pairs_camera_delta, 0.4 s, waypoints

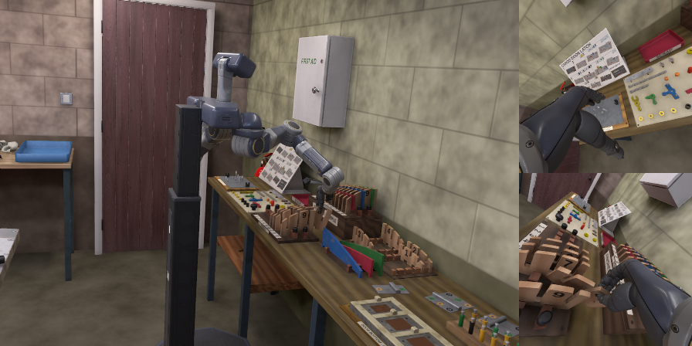R 267 153 2077, -6 90 43, 0 -43 90, 4, tips 15 38 124, 24 56 126, 6 56 125, -10 42 56, -22 41 51. L -182 -166 2644, -8 97 21, -83 5 -55, 96, tips 15 12 123, 21 -106 124, 4 -106 125, -13 -107 122, -28 -104 102. Base. Camera 710, 7 -97 -22

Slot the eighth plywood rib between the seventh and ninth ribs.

R: position x=-9 y=-13 z=+7 rotation rx=-3.4 ry=-5.2 rz=-8.2 grip=-4 thumb thumb_x=+2 thumb_y=+19 thumb_z=-8 index index_x=-2 index_y=-11 index_z=-4 middle middle_x=+0 middle_y=-10 middle_z=-5 ring ring_x=-1 ring_y=+1 ring_z=-1 little little_x=+0 little_y=+1 little_z=-1 | L: position x=+0 y=+0 z=+0 | base forward=+0 left=+0 turn_left=+0.0
